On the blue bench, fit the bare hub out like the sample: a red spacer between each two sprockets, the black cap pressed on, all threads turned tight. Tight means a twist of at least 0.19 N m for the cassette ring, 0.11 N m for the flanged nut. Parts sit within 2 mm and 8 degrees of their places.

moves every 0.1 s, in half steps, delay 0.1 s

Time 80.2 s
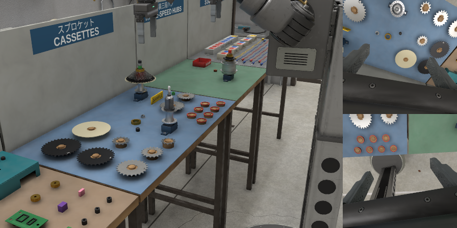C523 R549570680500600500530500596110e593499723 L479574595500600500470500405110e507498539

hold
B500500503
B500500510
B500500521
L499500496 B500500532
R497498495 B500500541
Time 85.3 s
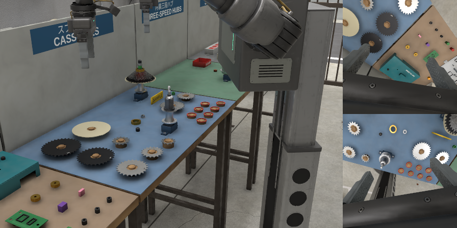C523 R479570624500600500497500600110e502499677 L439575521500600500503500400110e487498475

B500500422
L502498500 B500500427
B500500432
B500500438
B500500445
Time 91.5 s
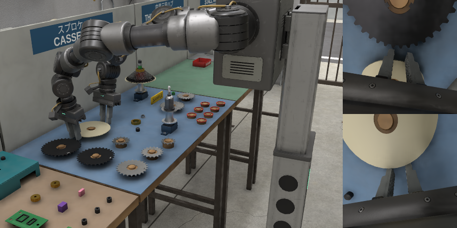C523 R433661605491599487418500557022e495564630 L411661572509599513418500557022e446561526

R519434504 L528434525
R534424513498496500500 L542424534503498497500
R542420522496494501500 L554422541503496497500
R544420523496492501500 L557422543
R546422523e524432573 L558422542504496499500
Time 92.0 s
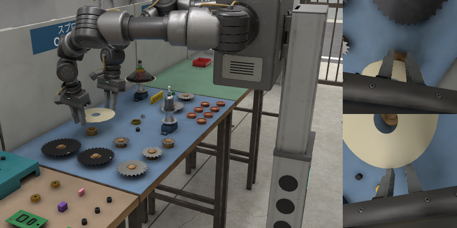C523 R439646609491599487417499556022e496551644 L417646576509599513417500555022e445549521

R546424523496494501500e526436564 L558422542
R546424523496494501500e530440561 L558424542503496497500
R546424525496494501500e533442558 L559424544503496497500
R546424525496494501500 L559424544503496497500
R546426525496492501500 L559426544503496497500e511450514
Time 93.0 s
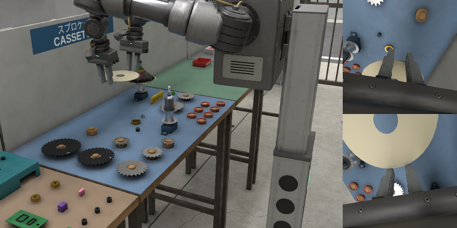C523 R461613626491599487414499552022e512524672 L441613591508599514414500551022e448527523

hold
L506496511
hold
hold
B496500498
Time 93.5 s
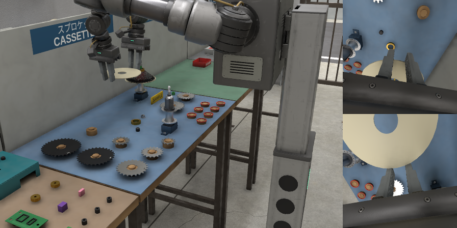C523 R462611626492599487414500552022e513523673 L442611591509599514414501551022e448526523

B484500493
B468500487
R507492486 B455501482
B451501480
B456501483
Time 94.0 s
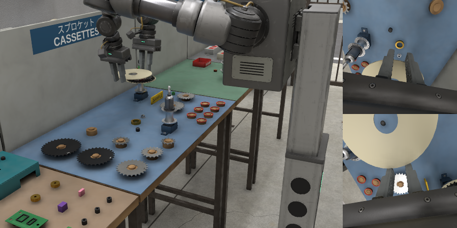C523 R477612626492599487417501555022e528523670 L456612592510599513416502555022e458526522

B468500488
B484500494
hold
hold
hold
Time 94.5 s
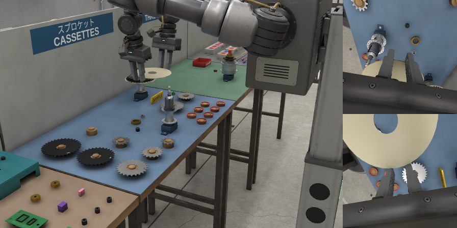C523 R491611624491599488418500558022e546523667 L469611590510599513418501557022e470526522

hold
hold
hold
hold
hold
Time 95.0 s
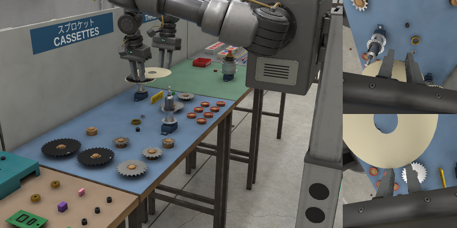C523 R493610623490599488418499558022e546523667 L470610590509599513418500557022e470526522

hold
L506498511
hold
hold
hold
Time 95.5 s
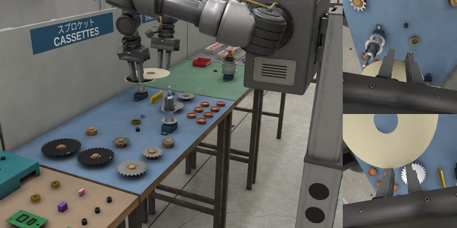C523 R492611624491599487418500558022e545523667 L469611590510599513418501557022e470526522

hold
hold
hold
hold
hold
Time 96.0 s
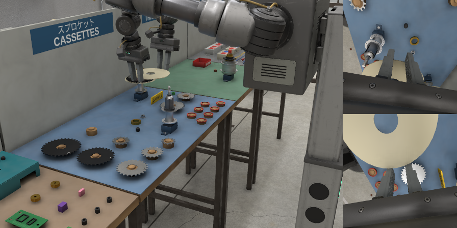C523 R491611624491599487418500558022e545523667 L469611590510599513418501557022e470526522

hold
hold
R523502473 L533502493
R553504453 L562504474
R577510438 L584508461
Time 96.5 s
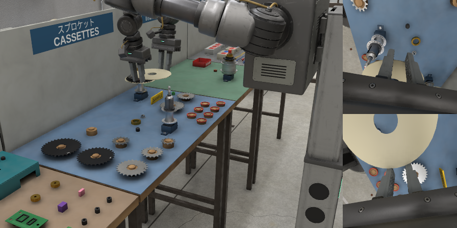C523 R494612622491599487418500558022e546523667 L472612588510599513418501557022e469527521

R577514438 L585514459
R557528451 L567528471
R532540466e492524500 L540542487
R510552479 L519550502
R499552488 L508552508e495534507
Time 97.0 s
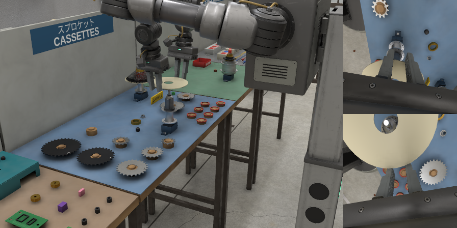C523 R509619613491599488418499558022e546527669 L486619579509599513418500557022e466531513

R497550488 L506550509e498530511
R499546488 L508546508e498530509
R499536488 L508536508e500530510
R496524491 L506526511
R495516489 L505516511504498499500
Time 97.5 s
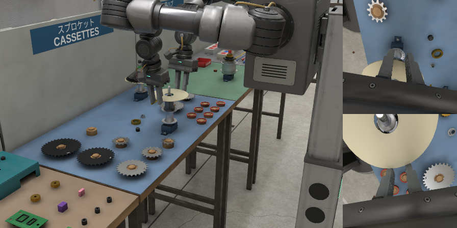C523 R509630613491599487418500558022e544535669 L487630579510599513418501557022e466538515

R495508489 L504510509
R495506489 L506506509
R497504488 L508504508
hold
hold
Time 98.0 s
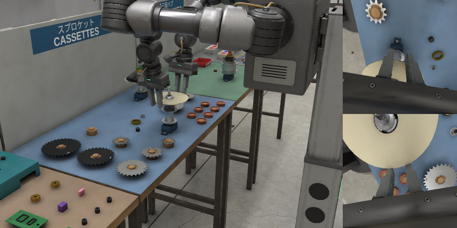C523 R509633613491599488418500557022e543538669 L487633579509599513418500557022e465541515

R495498489
hold
R495498489
R495506489 L504508509
R497522488 L506524509
R497536486 L506538509
R495544489 L504542509
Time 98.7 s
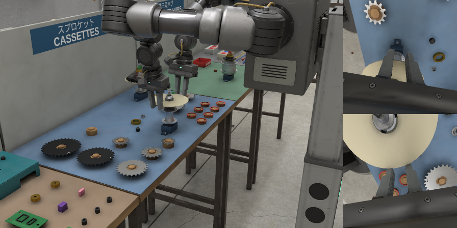C523 R509636613491599488418500557022e543539669 L487636579509599513418500557022e465542516

R495538489 L504536509
R497522488 L506522509
R500506492 L503508505
R503500497 L500500500
R507498503 L497500495
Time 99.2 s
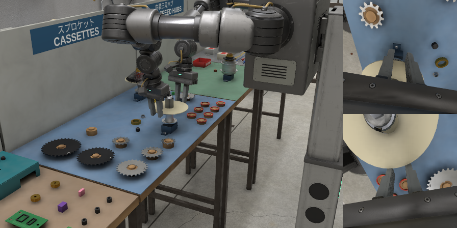C523 R509642612491599487418500557022e542545669 L487642579510599514418500557022e465548516

R508496508 L494498491
R508488510 L492490490500500500500
R508478510e510476510 L492476490
R492464510 L480464494
R462454512 L456454506
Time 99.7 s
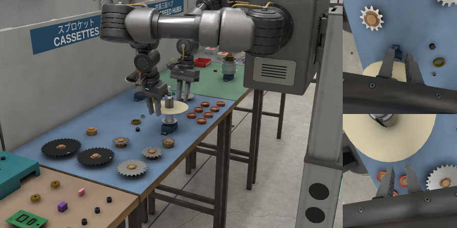C523 R511639615490599486418500557022e545544671 L485639577510598514418500557022e465547513

R432448515 L432448517
R414442517 L415442525500502500500e506452509
R406438519500502500500 L409440526
R408436518 L409436526500502500500
R410436518500502500500 L411436526500502500500
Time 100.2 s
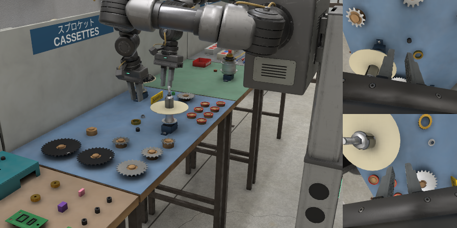C523 R492625619490599486418500557022e542534667 L466625582510598514418500558022e465537514

R410436518500502500500e471462445 L411436526
R412440517 L415440523500502502500
R421446515500502502500 L423446523500502502500
R437458512 L438458518
R457470509 L458468513
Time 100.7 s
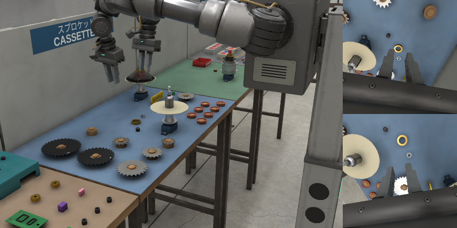C523 R471611622490598485419501558022e536526654 L446611588511598514419500559022e470529524

R477482505 L475480508
R490490502
hold
hold
hold
B502500504
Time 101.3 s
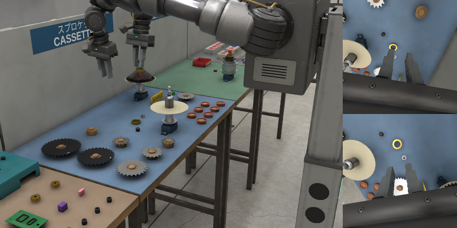C523 R467607624490598486419500559022e533525649 L441607589510598514419500559022e473527530

R500500500 B510500515
B520501531
R491504498 L491504498 B530501547
L487508495 B537502558
R490506494 L490506494 B543503565
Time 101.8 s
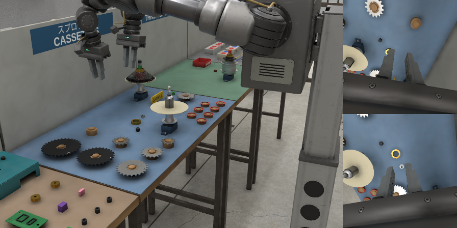C523 R455607616490598485414500552022e518525646 L432606579508599515415499552022e467527523

B546503570
L503496497 B546503569
B542503564
B537502557
R502498500 B529502543
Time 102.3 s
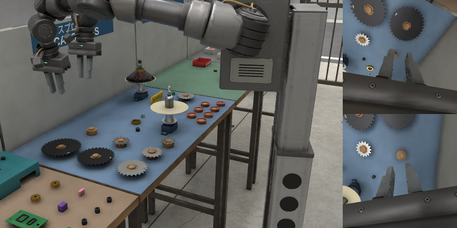C523 R418608583495598483404500529022e473525629 L405607542505598517404500529022e455527497

B519501529
R507494505 L507496505 B509501514
R508494508 L508494508
hold
hold
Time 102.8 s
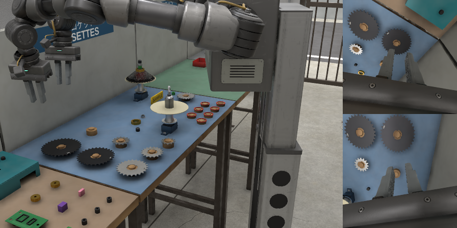C523 R406608569497599483402500519022e457525620 L398608527504598517402500520022e451527487

hold
hold
hold
hold
hold
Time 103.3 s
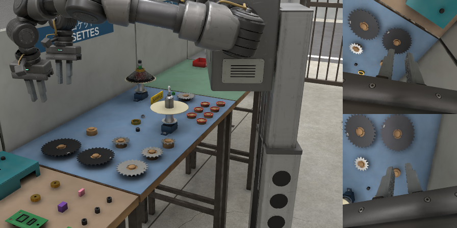C523 R407608569497598483402500519022e457525620 L398608527504598517402500520022e451527487

hold
hold
R498528500 L500528500 B500500500
R498556502500498500500 L502556502500498500500
R497590505500496500500 L505588503500496500500
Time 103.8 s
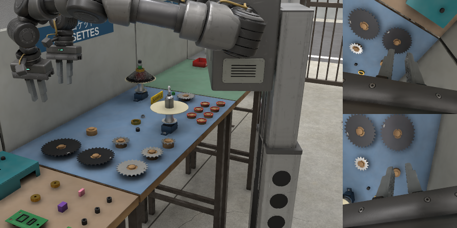C523 R407608570496598483402500519022e457526620 L398607528503598517402500520022e451528487

R493604506500494500500 L503604503500494500500
R495616505500494500500 L503616503500494500500
R495612505500494500500 L502614502500492500500
R497600503500494500500 L505602503500494500500
R498586502500494502500 L505588503500494500500
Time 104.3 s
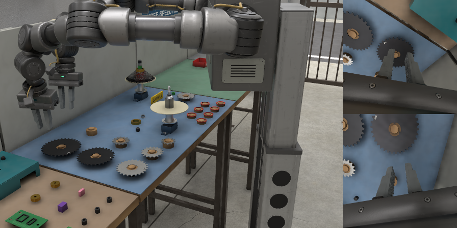C523 R406634571498598483401501515022e454543619 L399634528503598517401500515022e449545487

R499564504 L505562503
R498544502 L504544501
R500522502 L500520500500500502500
R502508500 L500508500
hold
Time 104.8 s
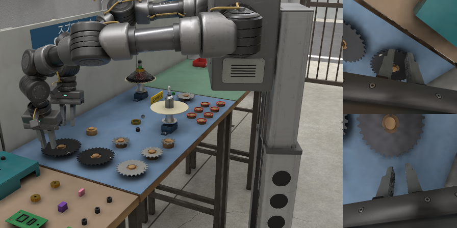C523 R405649572498599483401500512022e454554616 L400649529503598517401500513022e449556489

hold
hold
R500520498 L503520503
R499540496e502524483 L503540505
R501552496 L504552507
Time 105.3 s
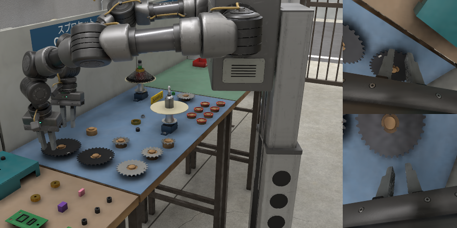C523 R405652571498598483401500512022e454555616 L400651529502598517401500513022e449557489

R499546496 L499546506
R501534494 L502534508
R501522494 L504522507
R501510494500500500500 L502510508
R500506490 L502506508
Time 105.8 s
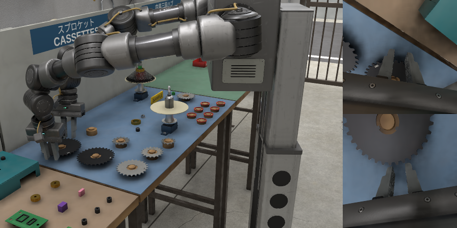C523 R405661570498598483401500512022e455562611 L401660531502598517401500513022e450564494

R499502486 L501502512
R499500484 L501500516
hold
L503500514
hold
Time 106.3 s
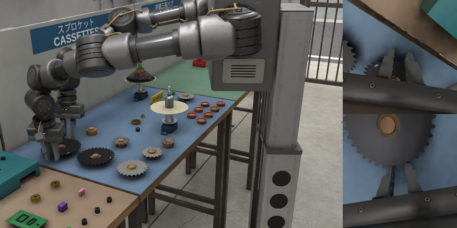C523 R405661569498599484401500513022e456563608 L400661532502599516401500512022e450565496

hold
R499496488 L503496514
R499490488 L503490514
R499478488 L503478514
R501466485 L507466513504500499500
R509454484496494501500 L518454508504496499500e492458463
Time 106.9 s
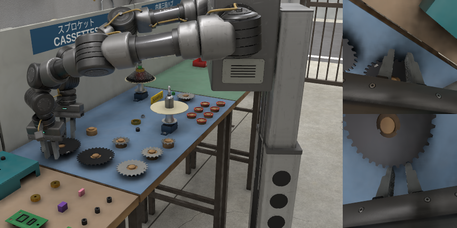C523 R405660569498599485401500513022e455562608 L400660532502599516401500512022e450564495

R512444481496488501500 L530446506504490499500
R514442481496478501500 L542444505504480499500
R512442479496470501500 L548444504504472499500
R511444477496466499500 L550442503504470499500
R513444475496466499500 L550442505506468499500
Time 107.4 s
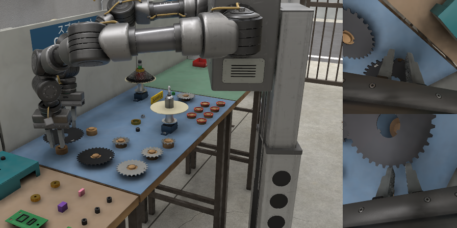C523 R407648568500599485400500500022e454552611 L407648531499599515400500499022e449554482

R515446474496466501500 L553442507506468499500
R515446474496466501500 L551444507504468501500
R516446472496466499500 L551444507504468501500
R516446472496466499500 L549444508504468499500e507468468
R518448469496466499500 L549444510506468499500
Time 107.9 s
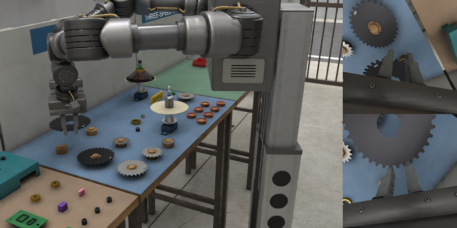C523 R410635565505599485404501472022e455542609 L420635529495599515404499471022e451548468

R520448469496466499500 L549444510504468501500
R524450468496466499500 L547446510504468501500e508466480
R524446468496466499500e513454483 L546444512504468501500e508448492
R524448468496466499500 L544444513504468501500e509440494
R526448468495466497500 L543444511504468501500e511432502
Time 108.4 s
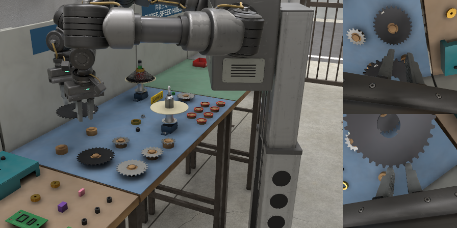C523 R413622560509599487415500447022e457531605 L433623529491599513416499446022e453539463

R528454469495474497500 L537450508504476501500e511444502
R529462473495484497500 L526456507504486501500
R524472480497492497500 L515466505504494501500
R521480485 L508476507
L499486506
